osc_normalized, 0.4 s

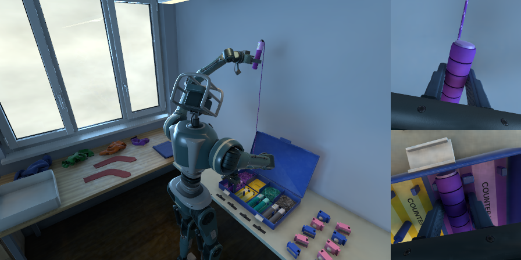R 350 -19 18, 0 1 -100, 1 100 1, 39. L 520 11 909, 94 -26 -21, 26 96 -1, 30. Base. Camera -563 -750 1064, 56 71 -44, 78 -62 -1

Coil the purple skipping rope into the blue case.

[0.000, 0.000, -0.006, 0.000, 0.000, 0.000, 0.17, -0.051, 0.011, -0.294, 0.036, 0.126, -0.010, 1.00, 0.000, 0.000, 0.000]
